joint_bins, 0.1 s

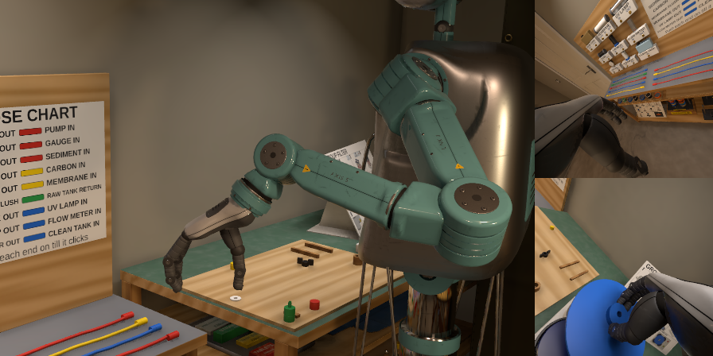R joints -19 43 61 88 64 -81 -35, 250 -667 260, 0 0 -100, 99 -13 0, 31, tips 15 24 124, 24 70 125, 6 70 125. L joints -49 40 52 137 42 -73 34, 246 499 279, 0 1 -100, -87 -50 0, 77, tips 15 -1 124, 24 -93 126, 7 -93 126. Torso joints 488. Base. Camera -258 1374 658, 42 -89 -21, -90 -43 3

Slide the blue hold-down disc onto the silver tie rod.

128 128 128 127 128 128 127 44 128 128 128 128 128 128 128 128 128 128 128 128 128 128 128 128 204 128 128 128 128 128 128 128 128 128 128 128 128 128
